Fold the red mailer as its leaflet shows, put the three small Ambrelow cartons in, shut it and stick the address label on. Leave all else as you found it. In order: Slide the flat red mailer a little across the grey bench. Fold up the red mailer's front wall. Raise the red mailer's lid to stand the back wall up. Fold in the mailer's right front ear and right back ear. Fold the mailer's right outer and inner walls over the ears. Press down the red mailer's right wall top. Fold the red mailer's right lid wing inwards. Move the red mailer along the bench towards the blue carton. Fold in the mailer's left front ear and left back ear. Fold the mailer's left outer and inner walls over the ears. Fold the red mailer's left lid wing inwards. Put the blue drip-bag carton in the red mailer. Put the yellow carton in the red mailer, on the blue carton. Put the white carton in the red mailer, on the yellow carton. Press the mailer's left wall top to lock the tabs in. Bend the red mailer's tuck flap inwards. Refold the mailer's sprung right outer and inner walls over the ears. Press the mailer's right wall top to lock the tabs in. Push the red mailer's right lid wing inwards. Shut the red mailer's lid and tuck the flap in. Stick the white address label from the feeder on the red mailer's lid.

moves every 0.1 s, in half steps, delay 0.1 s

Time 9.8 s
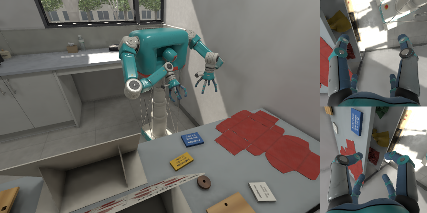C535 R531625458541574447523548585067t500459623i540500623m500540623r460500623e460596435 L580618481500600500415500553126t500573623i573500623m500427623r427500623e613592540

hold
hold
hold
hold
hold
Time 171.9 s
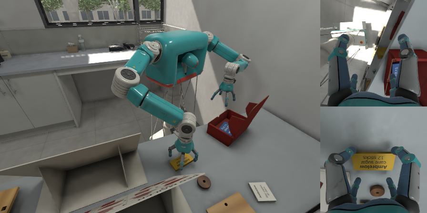C535 R525650358500600500598500478101t500443623i557500623m500557623r443500623e465561379 L605628460500600500600500491126t500573623i573500623m500427623r427500623e650583517

R498520501t500503500i497500500m500496500r504500500
R498506501t500499500i501500500m500501500r498500500
hold
Ri504500500m500503500
Rt500502500i497500500m500497500r503500500
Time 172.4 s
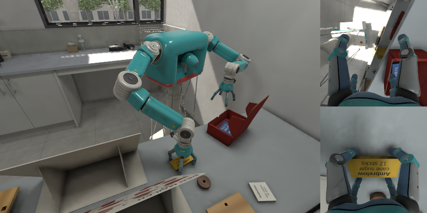C535 R525655358500600500598500478095t500445623i553500623m500554623r446500623e466564379 L605628460500600500600500491126t500573623i573500623m500427623r427500623e650583517

Rt500507500i490500500m500490500r511500500
Rt500511500i483500499m500483499r518500499
Rt500501500i501500500m500501500r499500500
R500500500t500498500i501500500m500501500r499500500
Rt500498500i505500500m500506500r493500500
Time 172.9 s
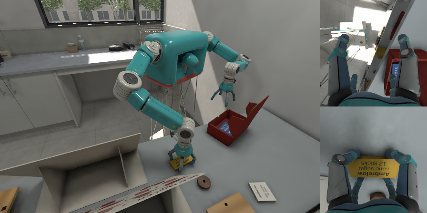C535 R525655358500600500598500478081t500451623i546500623m500546623r455500623e466564379 L605628460500600500600500491126t500573623i573500623m500427623r427500623e650583517

Rt500503500i499500500m500501500r501500500
Rt500502500i496500500m500496500r505500500
Rt500507500i488500499m500487499r513500499
Rt500511499i481500498m500480498r519500498
Rt500512499i481500497m500481497r518500497
Rr515500497
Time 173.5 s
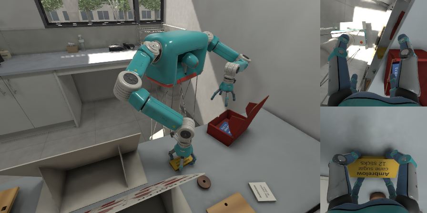C535 R525655358500600500598500478074t500455623i543500623m500543623r459500623e467564379 L605628460500600500600500491126t500573623i573500623m500427623r427500623e650583517

Ri482500497
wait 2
R498498501
R498488501
R499468502e499476496
R504442505500498500500
R510418514
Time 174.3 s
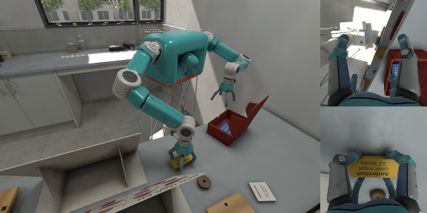C535 R525652358500600500598500478074t500455623i543500623m500542623r459500623e466562379 L605628460500600500600500491126t500573623i573500623m500427623r427500623e650583517

R523416528500496500500
R539434547
R551458566500496500500
R564476579
R567486584500498500500
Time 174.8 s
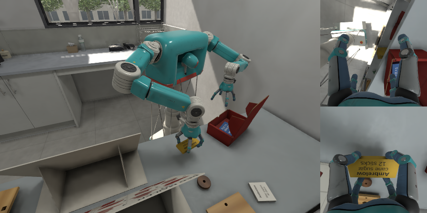C535 R533635368500600500598500481074t500455623i543500623m500542623r459500623e467554378 L605628460500600500600500491126t500573623i573500623m500427623r427500623e650583517

R566488587500496500500
R566488589e565510495
R568488588500496500500e577508498
R569488584
R574490580501498498500
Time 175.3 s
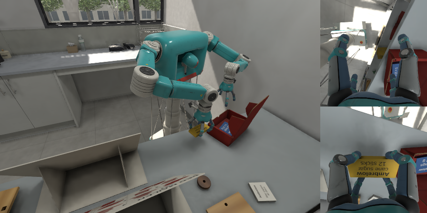C535 R553632393500600500599500484074t500455623i543500623m500542623r459500623e484557377 L605628460500600500600500491126t500573623i573500623m500427623r427500623e650583517

R579492574501496498500
R585496568
R591498565500496500500
R590500563m501483497
R591500546500498500500m501483497
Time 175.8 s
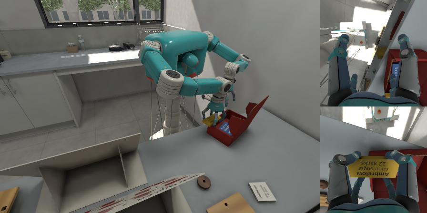C535 R573632410500600500599500487074t500455623i543500623m500542623r459500623e508563381 L605628460500600500600500491126t500573623i573500623m500427623r427500623e650583517

R596504521500496500500m501483497
R592506501m501483497
R577506491m502483497
R550504491501498498500m502483497
R522500496m502483497
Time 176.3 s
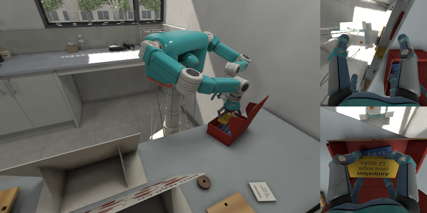C535 R599634414500600500599500489074t500455623i543500623m500542623r459500623e530566393 L605628460500600500600500491126t500573623i573500623m500427623r427500623e650583517

Rm502483497
Rm502483497
Rm502483497
R502504499498500501500m502483497
R507514496m502483497
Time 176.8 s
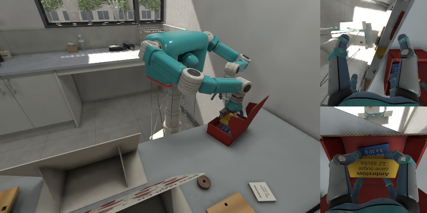C535 R600634413501600500600500490074t500455623i543500623m500542623r459500623e532566395 L605628460500600500600500491126t500573623i573500623m500427623r427500623e650583517

R510532493m502483497
R510554493m502483497e512524519
R506560494m502483497
R502550499m502483497
R500534500t500509499i484500498m502485498r513500498
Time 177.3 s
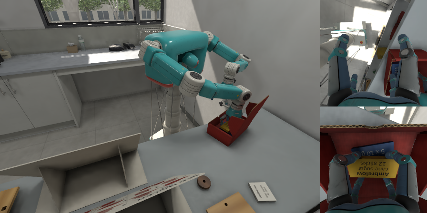C535 R603645411500600500600500490074t500455623i543500623m500542623r459500623e534571399 L605628460500600500600500491126t500573623i573500623m500427623r427500623e650583517

R498518501t500508499i486500498m502486498r512500498
R499506502500500500500t500504499i493500499m501493499r506500499
Rt500501500i499500500m500499500r501500500
Rt500499500i501500500m500502500r499500500
Rt500497500i502500500m500503500r497500500
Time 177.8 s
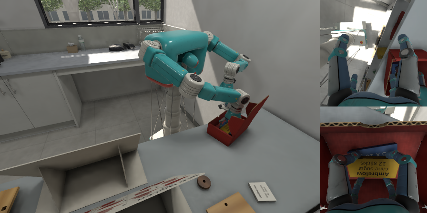C535 R603650411500600500600500490075t500454623i544500623m500543623r459500623e535574401 L605628460500600500600500491126t500573623i573500623m500427623r427500623e650583517

R500498500t500496500i503500500m500504500r496500500
Ri503500500
Ri503500500r497500500
Rt500501500r497500500
Ri502500500
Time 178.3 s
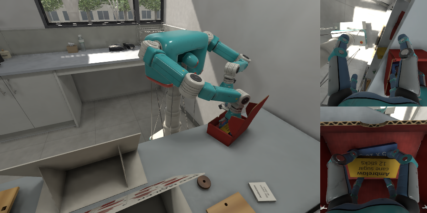C535 R603650411500600500600500490084t500450623i547500623m500547623r455500623e535574401 L605628460500600500600500491126t500573623i573500623m500427623r427500623e650583517

hold
R499490502
R498480501
R498458501m500501500r497500500
R497434503r498500500
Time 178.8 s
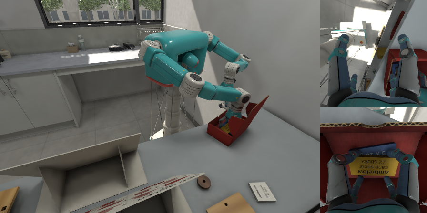C535 R603648411500600500600500490083t500451623i548500623m500547623r453500623e535573400 L605628460500600500600500491126t500573623i573500623m500427623r427500623e650583517

R481426508500504500500m500502500r498500500
R457434517500510500500
R432454523500514500500e451470454
R414472526500518500500
R404482508500522500500t500499500i501500500m500501500r499500500
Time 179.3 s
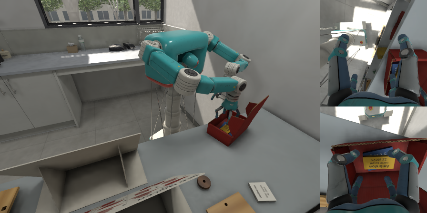C535 R592633415500600500598500482084t500451623i548500623m500549623r451500623e528565392 L605628460500600500600500491126t500573623i573500623m500427623r427500623e650583517

R407488476500524500500
R410492450500524500500i502500500m500501500r498500500
R411494439500522500500t500499500m500501500
R408494438501522502500
R407494442501522502500e403478477
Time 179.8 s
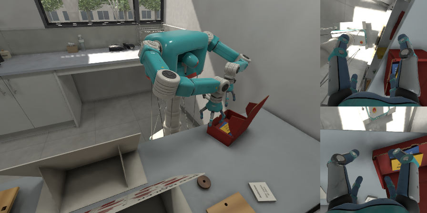C535 R567631406501600500592499462086t500450623i550500623m500550623r450500623e505562380 L605628460500600500600500491126t500573623i573500623m500427623r427500623e649583517

R403492456500522500500t500499500i501500500m500501500r499500500
R398492472500522500500
R393492484500522500500m500501500
R390494489498522501500
R388494490498522501500t500499500i501500500m500502500r499500500
